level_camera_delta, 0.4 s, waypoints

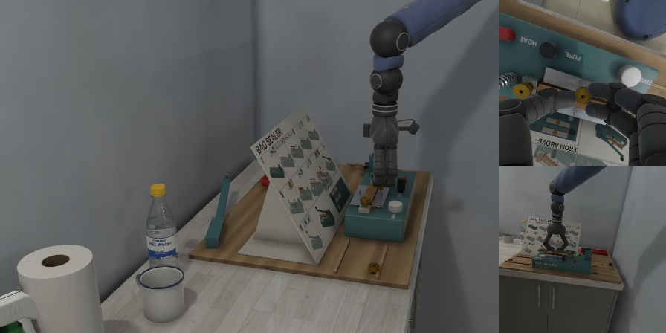R 319 540 1445, 0 100 0, -7 0 -100, 12, tips 0 -19 159, 15 15 161, -15 15 160. Base. Camera 657, -1 32 95, 100 3 0

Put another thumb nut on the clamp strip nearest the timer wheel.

R500508499502500500488t500505497i500496498m500496498 B500500500
